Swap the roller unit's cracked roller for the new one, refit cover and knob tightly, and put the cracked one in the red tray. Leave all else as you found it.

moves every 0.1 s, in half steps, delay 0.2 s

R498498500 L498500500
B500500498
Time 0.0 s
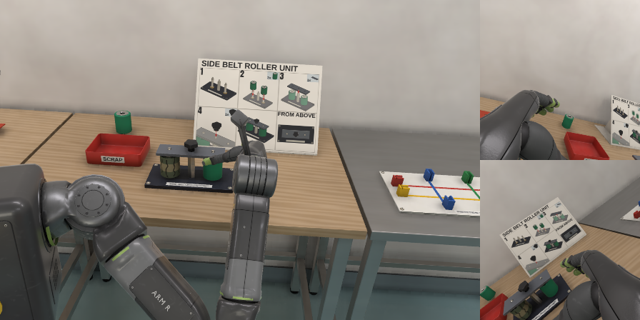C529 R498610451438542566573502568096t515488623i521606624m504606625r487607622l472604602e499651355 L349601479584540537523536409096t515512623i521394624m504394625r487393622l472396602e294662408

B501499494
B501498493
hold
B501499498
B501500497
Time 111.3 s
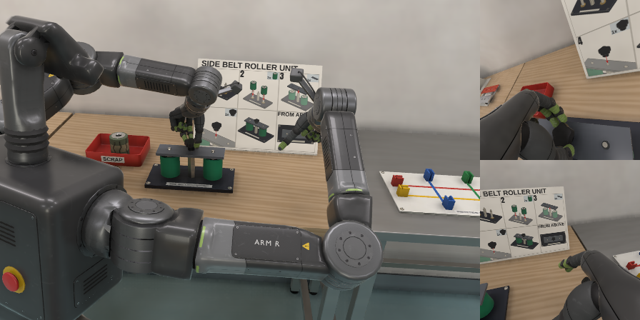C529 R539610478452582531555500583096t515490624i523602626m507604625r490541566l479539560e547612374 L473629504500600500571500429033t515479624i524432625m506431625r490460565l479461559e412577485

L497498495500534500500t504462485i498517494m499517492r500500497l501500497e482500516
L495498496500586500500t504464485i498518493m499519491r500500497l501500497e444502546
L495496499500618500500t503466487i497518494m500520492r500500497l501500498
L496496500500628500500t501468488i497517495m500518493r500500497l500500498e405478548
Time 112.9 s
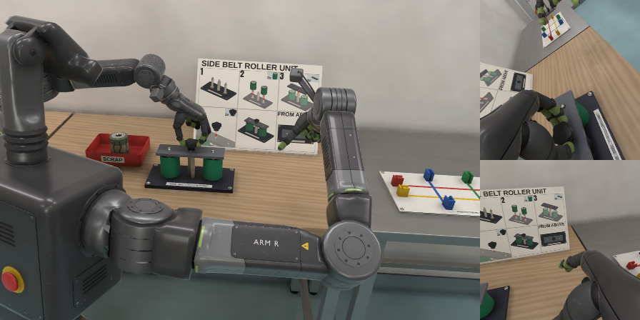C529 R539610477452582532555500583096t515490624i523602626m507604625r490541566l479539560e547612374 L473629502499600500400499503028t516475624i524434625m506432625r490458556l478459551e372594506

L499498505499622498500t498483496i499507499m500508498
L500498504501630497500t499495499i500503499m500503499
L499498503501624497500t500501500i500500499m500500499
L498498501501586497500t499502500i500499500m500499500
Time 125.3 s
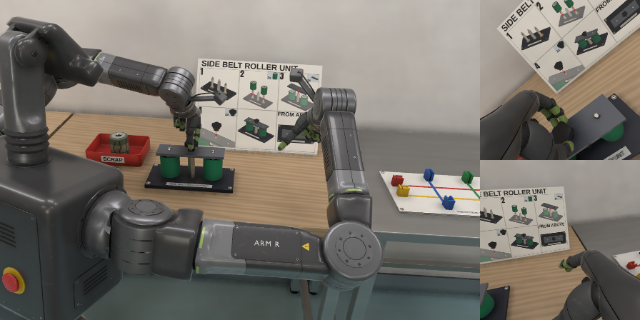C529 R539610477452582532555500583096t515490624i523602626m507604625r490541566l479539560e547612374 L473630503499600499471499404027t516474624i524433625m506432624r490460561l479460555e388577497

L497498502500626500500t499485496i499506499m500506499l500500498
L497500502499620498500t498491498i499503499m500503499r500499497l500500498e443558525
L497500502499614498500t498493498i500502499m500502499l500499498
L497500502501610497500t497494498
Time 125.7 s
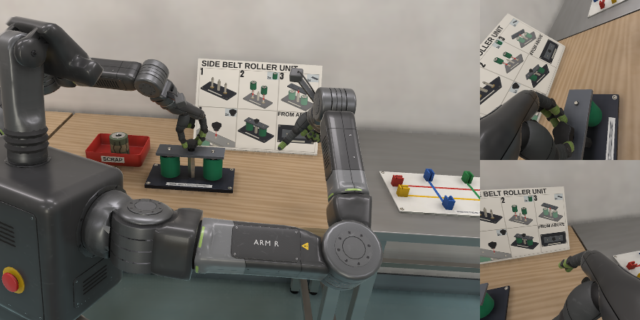C529 R539610477452582532555500583096t515490624i523602626m507604625r490541566l479539560e547612374 L473629503499600500412499453028t516475624i524433625m507431625r490460558l479460553e373586504

L499498503501608497500t498490498i499504499m500504499r499498500l500499500e519578512
L499498503499608498500t498483496i499507499m500507498e548582506
L498500504499616498500t500473491i498512497m499511496
L498500504499624498500t500477493i499510497m499509497
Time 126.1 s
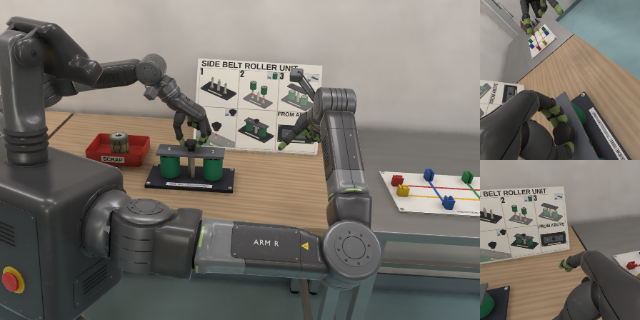C529 R539610477452582532555500583096t515490624i523602626m507604625r490541566l479539560e547612374 L473629503499600500402499521028t517475624i524433625m507432625r490458557l478458552e375599506

L499500503500628500500t499493498i499503499m500503499r500501500
L501500502500620500500t499502500i500500499m501500500
L500498500499584498500t499503500i500499500m501499500
L499498498t498503500i500499500m500498500
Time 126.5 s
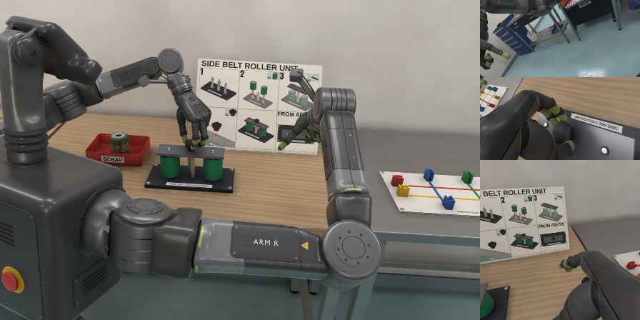C529 R539610477452582532555500583096t515490624i523602626m507604625r490541566l479539560e547612374 L473630503499600500445499584029t518475624i524431625m506431625r490458557l478458552e393603502

Lt499503500i500498500m500497500
Lt499502500m500498500
hold
L497498499500476500500r500500502l500501501
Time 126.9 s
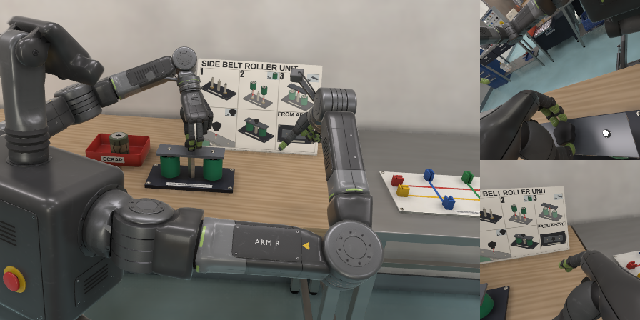C529 R539610478452582531555500583096t515490624i523602626m507604625r490541566l479539560e547612374 L473630503500600500461500592035t517479624i524429625m507428625r490458557l478458552e398603500

L499498498501432502500t499500500i499499500m500499500r500501504l500500503e429504526
L496498500500394500500l500502505
L495498499502376499500t499500500l500501503
L496496498501376497500r500500502
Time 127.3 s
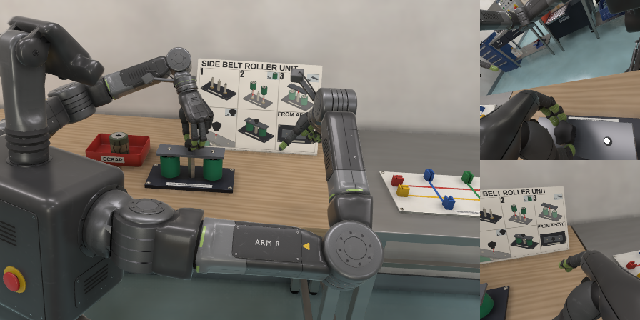C529 R539610477452582532555500583096t515490624i523602626m507604625r490541566l479539560e547612374 L473630503499600501431499573037t516479624i524428625m507428625r490459561l478459555e388603504

L498496497501380497500r500500502l500500502
L501496497500386496500r500500502e452452501
L499498498500388496500r500500502
L499498498499390498500r500500502l501500501e501464495
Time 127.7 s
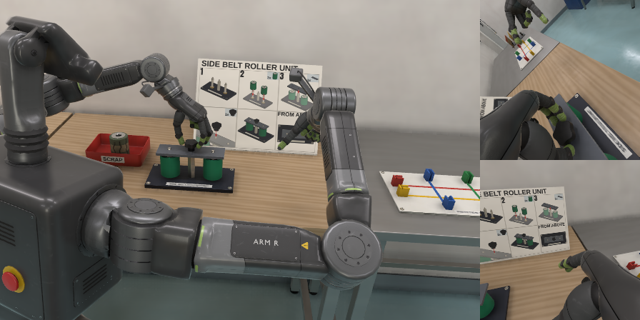C529 R539610477452582532555500583096t515490624i523602626m507604625r490541566l479539560e547612374 L473630503499600501400499503037t516479624i523428625m507427625r490459563l478460558e373599506

L496498498499386498500r500500502
L499498498499382498500
L499496498502376499500l500501501
L499496498500374500500e594450466
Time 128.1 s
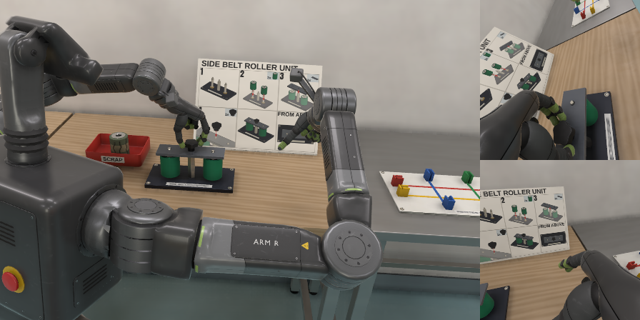C529 R539610477452582532555500583096t515490624i523602626m507604625r490541566l479539560e547612374 L473630503500600499423500436037t516479624i523428625m507427625r490459565l479460559e376591505

L499496498501372502500
L497496499501372502500t499499500m500501500e608450446
Re500502500 L496500498499372503500t499495500i500503500m500504500l501500500e608448435
L496496498500372500500e602464433
